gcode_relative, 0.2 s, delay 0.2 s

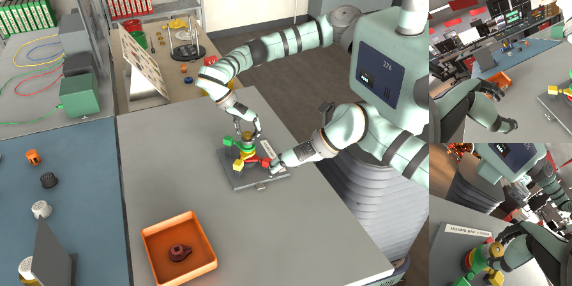R 477 -42 126, -1 1 -100, -77 63 1, 30, tips 13 18 105, 20 61 105, 5 60 105. L 464 185 190, 3 -39 -92, -100 -9 0, 48, tips 13 -8 105, 20 -70 106, 5 -70 106. Base. Camera 736 682 754, -16 -74 -65, -96 27 -7

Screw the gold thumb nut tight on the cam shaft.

T1 G91 G1 X-0.2 Y-0.8 Z-0.6 A-0.4 B0.3 C-18.6 S7.3
T1 M100 (thumb) 3.0 22.8 -9.0
T1 M100 (index) -1.9 -11.8 -2.9
T1 M100 (middle) -1.0 -10.5 -4.0
T2 G91 G1 X-0.1 Y-0.4 Z0.1
